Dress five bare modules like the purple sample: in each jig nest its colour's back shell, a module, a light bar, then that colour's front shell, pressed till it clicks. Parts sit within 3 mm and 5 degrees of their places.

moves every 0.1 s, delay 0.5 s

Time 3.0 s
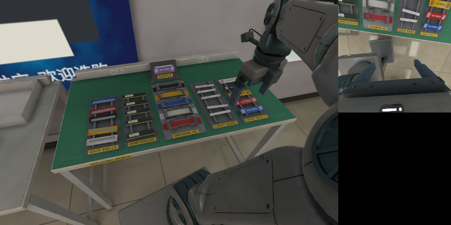C549 R564591343500600499590500545110e540523259

hold
B500500496
B500500486
B500500471
B500500456
R501500500 B500500443
B500500433
B500500426
B500500421
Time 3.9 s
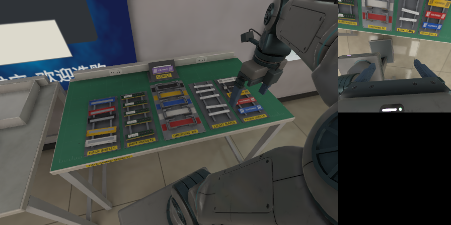C549 R564591343500600499590500545110e540523259

R500500499 B500500418
B500500418
B500500421
B500500428
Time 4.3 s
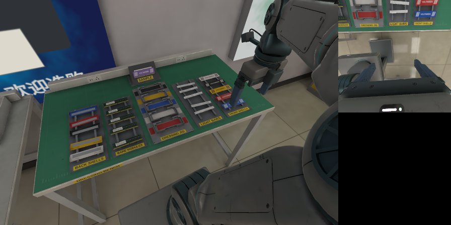C549 R564591343500600499590500545110e540523259

B499500436
B499500448
B500500461
R500500501 B500500476
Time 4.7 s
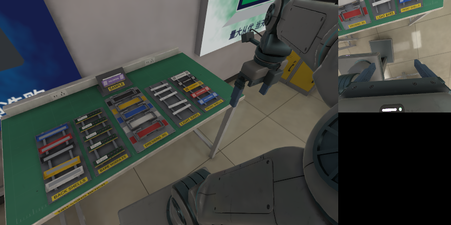C549 R564591343500600499590500545110e540523259

R499500501 B502500491
R499500501 B511500508
R499500500 B527501525
B542501540
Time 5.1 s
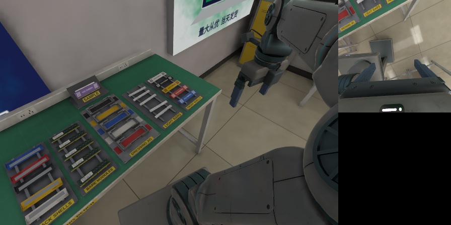C549 R564591343500600499590500545110e540523259

B549502545
R499500501 B546502541
B533501530
B515500512
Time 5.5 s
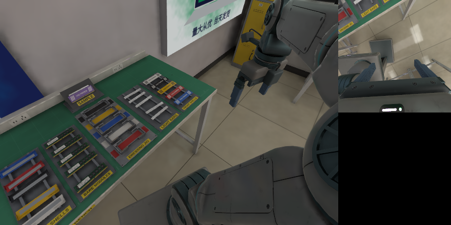C549 R564590343500600500590500544110e540523258

R502499497
hold
hold
hold
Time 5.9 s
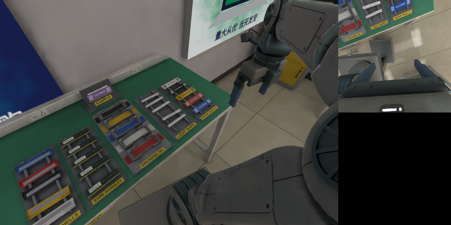C549 R564591343500600499590500545110e541523256

hold
R498500499500501500500
R489502498500504500500
R476505496500508500500
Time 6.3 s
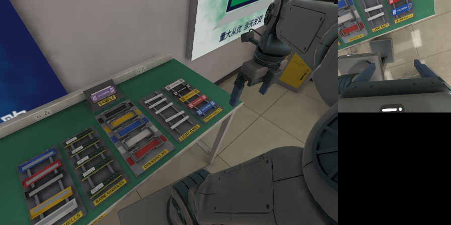C549 R564591343500600499590500544110e540523259

R462509494500510500500
R450512492500510500460
R444513491500510500460
R442513490500510500460
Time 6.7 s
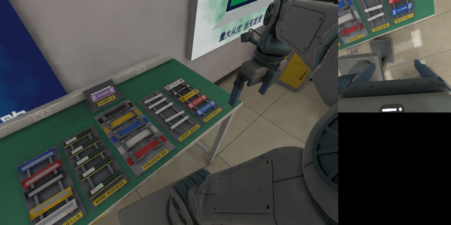C549 R563591342500600499590500543110e540523258

R441514490500510501474
R441515490500511501500
R441515490500511501500
R441515490499510501500
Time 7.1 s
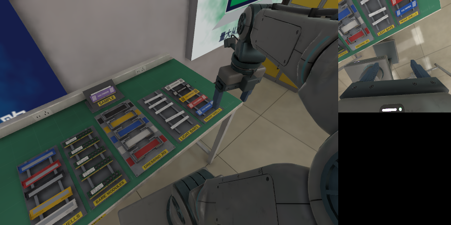C549 R548594340501600500595500531074e539524254

R441515491499510501500
R441515491500510501500
R441515491500510501500
R441516490500510501500
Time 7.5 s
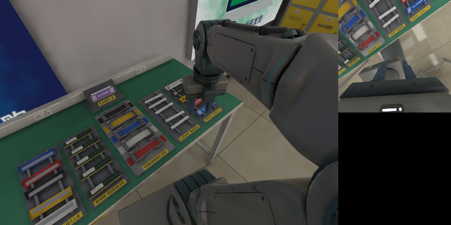C549 R521601336501600500599499515044e537524251

R441516491500511501500
R441517491500511501500
R441517491500510501500
R441517491499510501500
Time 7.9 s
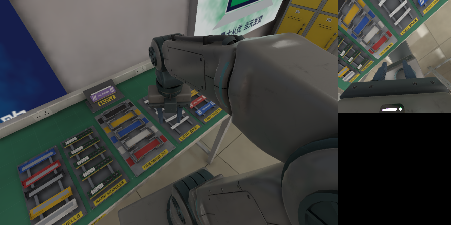C549 R501606333501600500600499503044e534523254

R441517491500510501500
R442518491500510501500
R442519491500510502500
R441519491500510502500
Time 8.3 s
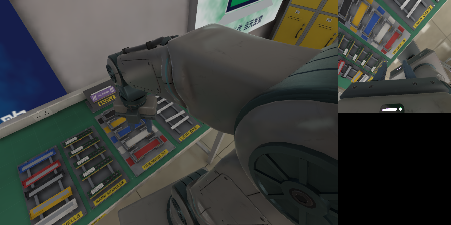C549 R478612329501600500599499488044e528520264

R442520491500510501500
R442521491500511501500
R442522491499511501500
R443522491499510501500
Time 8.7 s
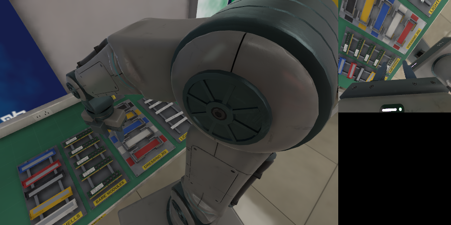C549 R455619326501600500597499474044e518519277

R443523492500510501500
R444525492500510501500
R444527492500511500500
R445528492500511500500
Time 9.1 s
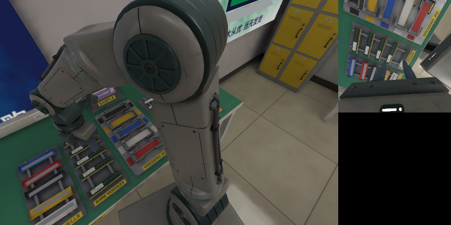C549 R433628322501600500592499460044e504521293

R446530492500510501500
R449532493501510501500
R452534494501511501500
R456534494500511500500
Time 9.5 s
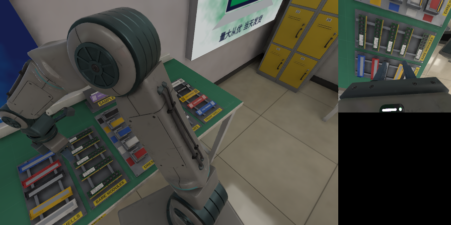C549 R408639318501600499584499446044e480532305

R466530496500510500500
R477523498500509501500
R488513499501506501500
hold
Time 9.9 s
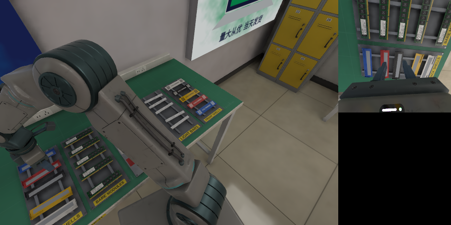C549 R390649315500600500577499436044e466542307

hold
hold
hold
hold
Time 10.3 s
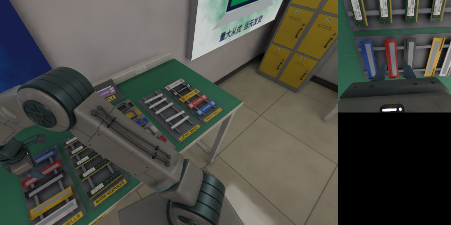C549 R378660313500600500568499426044e453554306

R500503503
R500507505501499499500
R500509505
R499509502
R500509500
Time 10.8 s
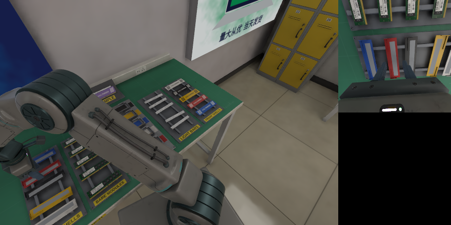C549 R377661313500600500567500426044e451555306

R500509500
hold
R500502500
hold
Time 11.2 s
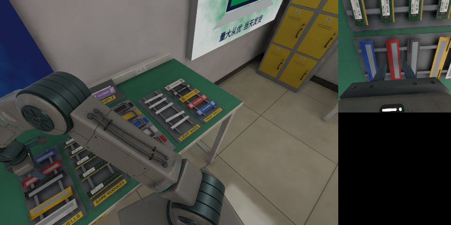C549 R377663315501600501568500426044e450557306

R500500500500499500481
hold
hold
hold
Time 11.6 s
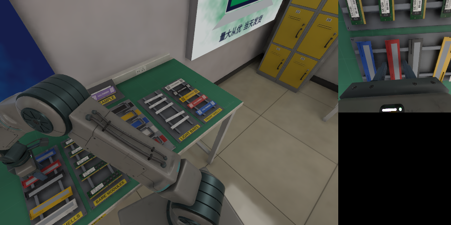C549 R377666315501600501568500426044e449558306

R501495500
R501488500
R506478502
R516471504
R531472509500501500500
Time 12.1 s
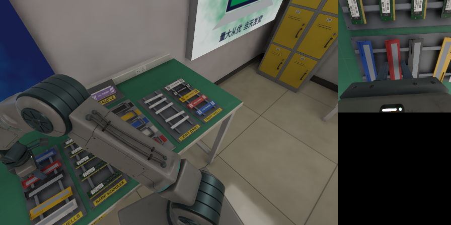C549 R377666315501600501568500427034e449558306

R546480513
R556490516
R559496517
R560499517501501499500e536475504
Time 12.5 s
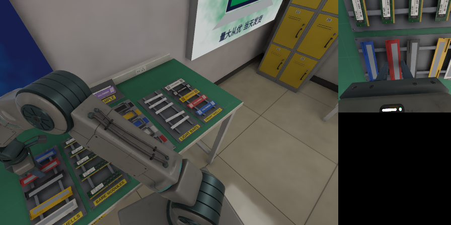C549 R378660315501600501568500427034e451556306

R560500516
R560500517
R559500517
R559500517500501500500
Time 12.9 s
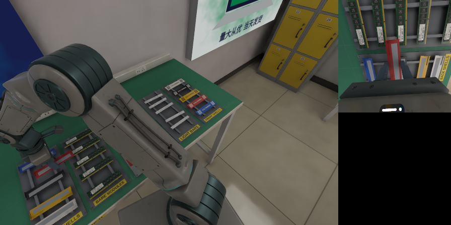C549 R397653320500600501568501426034e464543306

R559500517
R560500517
R560500517
R559500517500501499500
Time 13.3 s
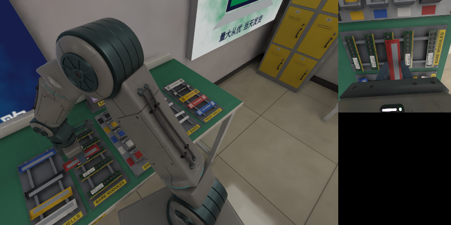C549 R420654327501600502567501426034e478534307

R559500517
R558502517
R556506516
R546511514500501500500
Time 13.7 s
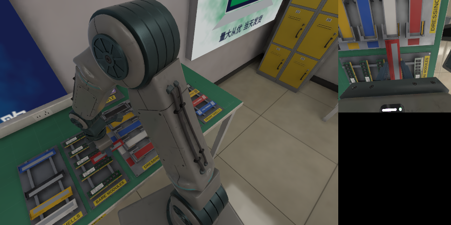C549 R447654334500600501566501425034e495526305

R531516509
R517514505
R507508502501500499500
hold
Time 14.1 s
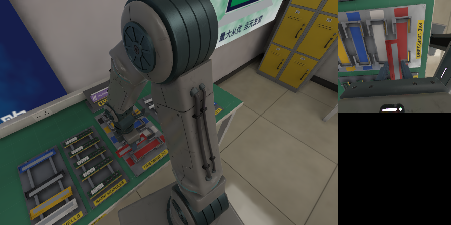C549 R467654340501600501566500425034e503524303

hold
hold
R500502497499501500500
R501506494
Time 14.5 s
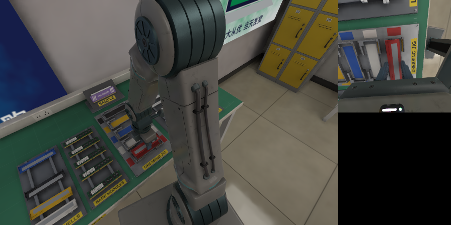C549 R479659343501600501565500424034e506524307

R501512495499501500500
R501516498
R500514500
R500508500
hold
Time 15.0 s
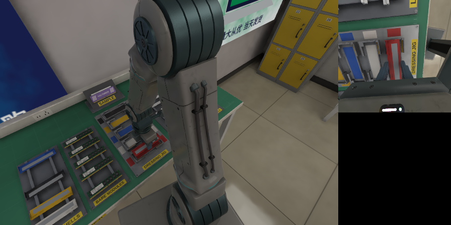C549 R479660343501600502565500424034e505525307

hold
R500500500500500500510
R500500500500500500507
hold
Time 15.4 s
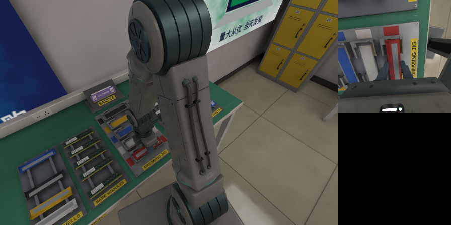C549 R480665341501600500564500423034e502527312

hold
R500499500
R500491500
R499481499
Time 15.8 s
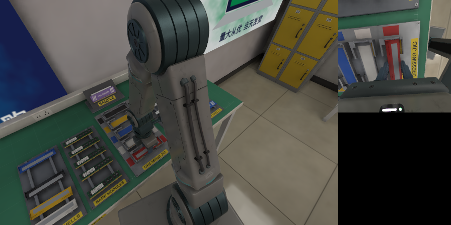C549 R479666341501600501564500423042e502527312

R492475491
R482477481500499500500
R471484470
R464492464499499500500
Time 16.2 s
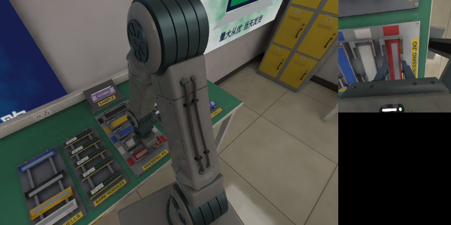C549 R479666341501600501564500423041e502527312

R461497460499499500500e490500491
R460499460e488502494
R460500459500499500500
R460501459
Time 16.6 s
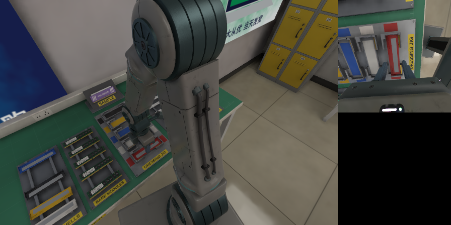C549 R476657338501600501564500423041e505523303

R462504461
R466507466499499500500
R475511475
R484513484
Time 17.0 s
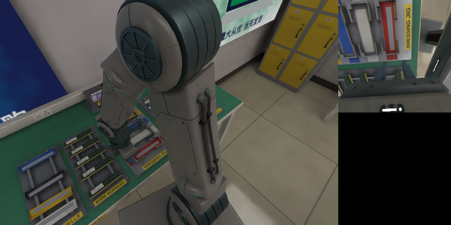C549 R461655323501600501565500424041e502523298

R494510492500499501500
hold
R500500500
hold
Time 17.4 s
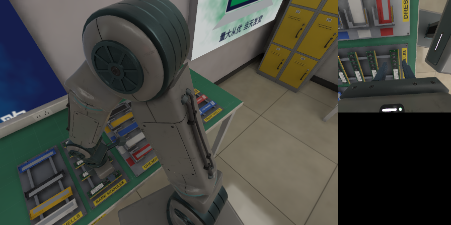C549 R445657307502600501566499425041e491525297

hold
R500506501
R501512501500501500500
R501515501
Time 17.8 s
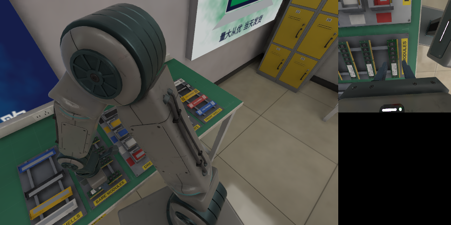C549 R442660304501600501567500426041e488527297

R500512500
R500507500
hold
hold
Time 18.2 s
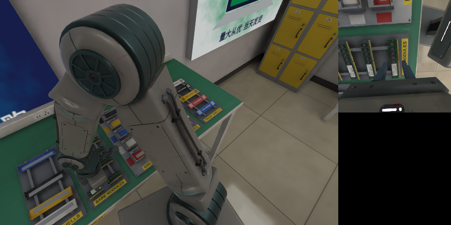C549 R442661304501600501567500426041e487527297

R500500500500500501480
R500500500
hold
hold
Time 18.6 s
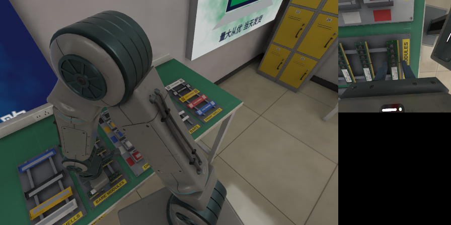C549 R442666304501600501567500425041e483529299

R500498500
R500492500
R502484501
R509478508500500499500
R518476517
R529482528501501499500
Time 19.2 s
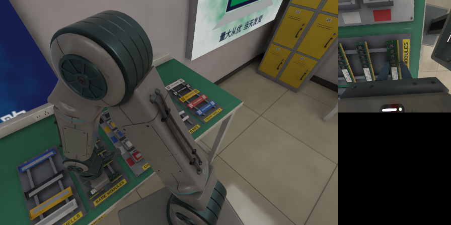C549 R442666304500600501567500425030e483529299

R537489536501501499500
R541496539501501498500
R542499540
R542501540501501498500
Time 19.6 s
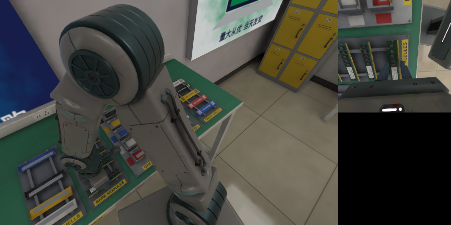C549 R443660305501600501567500425030e488526297

R542501540
R539504538502501499500
R536507534502501499500
R526512525
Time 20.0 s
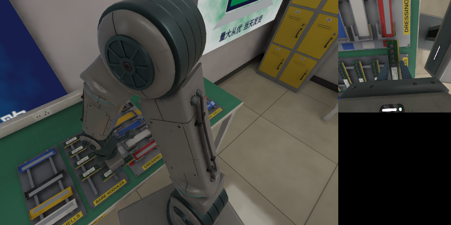C549 R456655318502600501566500425030e500523296

R516514516501500498500
R507511507
hold
hold
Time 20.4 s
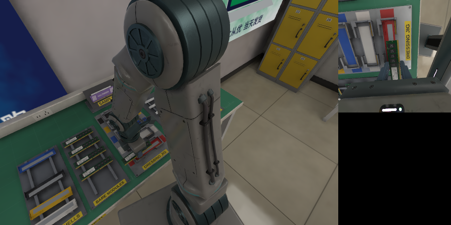C549 R473656333503600502565500424030e505522300

hold
hold
R500504500
R500508500
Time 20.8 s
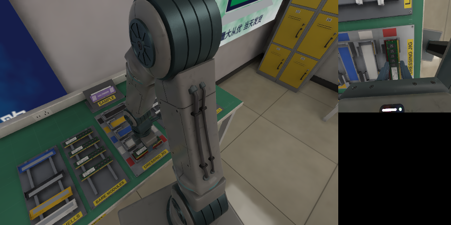C549 R481661340505600503565499424030e504524306

R500508499500500501500
R499505499
R499502499498500502500
R499503500497500503500
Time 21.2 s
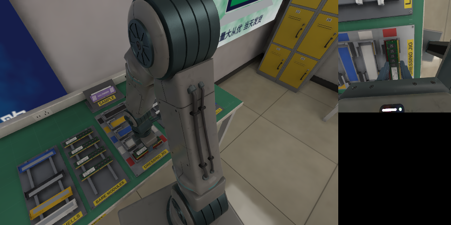C549 R481661341505600504565499424030e504525306

R500504501498501503500
R501504500499501502500
R501503500499500501500
hold
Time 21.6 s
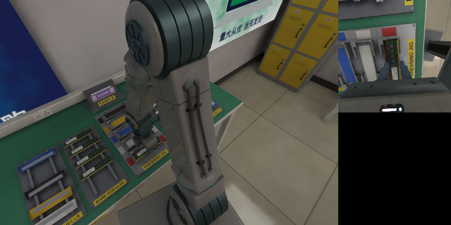C549 R480663340504600504565500424030e502525308

R500500500
hold
hold
R500500500500500500510
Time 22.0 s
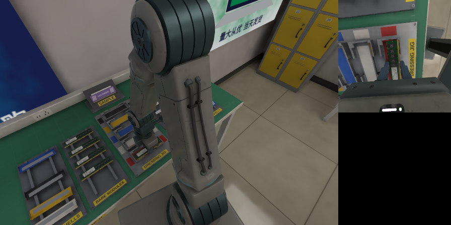C549 R481665340501600501564500423030e504526311

R500500500500500500507
hold
hold
R500495500
R500487500
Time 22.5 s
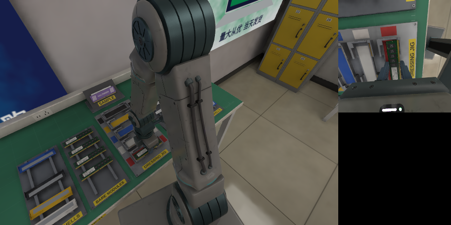C549 R481665340501600500564500423031e504526312

R505479505
R513477513
R523481524500500500485
R532488533
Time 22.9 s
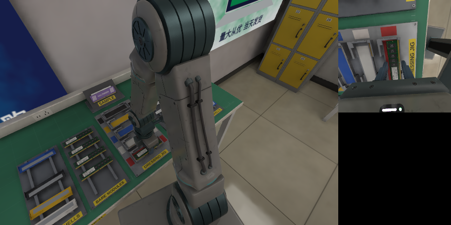C549 R481665340501600500564500423037e504526312

R537494539e517502513
R539498540
R540500540
R539501540
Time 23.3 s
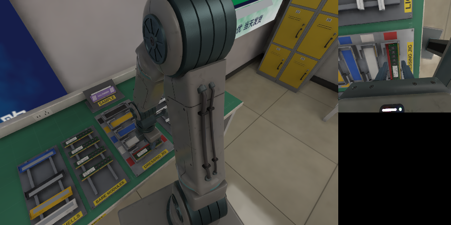C549 R485656345501600500564500424023e510523305

R538502539
R536505537
R530509530
R520513521
